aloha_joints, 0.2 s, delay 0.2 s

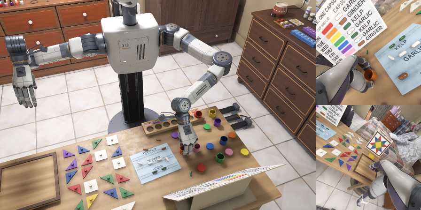R joints -38 73 82 119 89 -97 12, 354 -493 278, 0 0 -100, 100 0 0, 96, tips 15 -12 123, 21 106 124, 4 106 125, -13 107 122, -28 104 102. L joints 85 34 -100 95 -132 67 -101, 630 123 27, 0 0 -100, -100 -9 0, 29, tips 15 -25 124, 24 -70 125, 6 -69 125, -10 -40 65, -21 -39 59. Torso joints 577. Base. Camera 1266 -197 1025, -68 20 -71, 27 96 1
[1.489, 0.589, -1.742, 1.664, -2.310, 1.168, -1.760, 0.31, 0.015, -0.025, 0.124, 0.024, -0.070, 0.125, 0.006, -0.069, 0.125, -0.010, -0.040, 0.065, -0.021, -0.039, 0.059, -0.666, 1.272, 1.423, 2.077, 1.554, -1.695, 0.212, 1.00, 0.015, -0.012, 0.123, 0.021, 0.106, 0.124, 0.004, 0.106, 0.125, -0.013, 0.107, 0.122, -0.028, 0.104, 0.102, 0.577, 0.000, 0.000, 0.000]

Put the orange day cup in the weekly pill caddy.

[1.515, 0.598, -1.729, 1.683, -2.282, 1.191, -1.773, 0.14, 0.017, -0.042, 0.120, 0.023, -0.060, 0.123, 0.006, -0.061, 0.123, -0.010, -0.040, 0.060, -0.020, -0.039, 0.054, -0.666, 1.271, 1.423, 2.077, 1.554, -1.695, 0.212, 1.00, 0.015, -0.012, 0.123, 0.021, 0.106, 0.124, 0.004, 0.106, 0.125, -0.013, 0.107, 0.122, -0.028, 0.104, 0.102, 0.577, 0.000, 0.000, 0.000]
